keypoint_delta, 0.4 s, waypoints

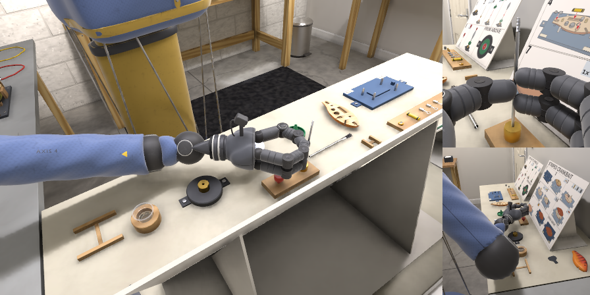R 148 400 431, 99 0 -10, -10 0 -99, 0, tips 0 -11 159, 15 8 160, -15 8 160. Base. Camera 484, -6 66 75, 100 10 0

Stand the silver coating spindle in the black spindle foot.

R501489500t500505497i500496498m500496497 B500500500
